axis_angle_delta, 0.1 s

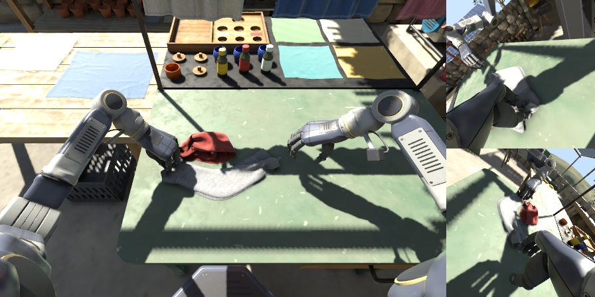R 447 -237 873, 0 0 -100, 26 97 0, 50, tips 15 14 125, 21 79 125, 4 79 125, -12 80 122, -28 82 109. L 447 168 818, -2 -6 -100, 34 94 -6, 0, tips 16 -39 126, 23 -53 127, 4 -49 125, -13 -47 122, -28 -49 109. Base. Head 0 55. Camera 105 -1 1401, 57 0 -82, 0 -100 0

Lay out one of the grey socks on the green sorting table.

right position: 0.0 0.0 0.0; thumb: 0.0 -0.1 0.0; index: 0.0 -0.1 0.0; middle: 0.0 -0.1 0.0; ring: 0.0 0.0 0.0; little: 0.0 0.0 0.0
left position: -0.1 0.0 0.0; rotation: 0.91 0.26 -0.33 0.2; thumb: 0.4 -4.0 -2.0; index: -0.4 2.4 -1.1; middle: 0.1 0.8 -0.4; ring: 0.0 0.0 0.0; little: 0.0 0.0 0.0
base: 0.0 0.0 0.0
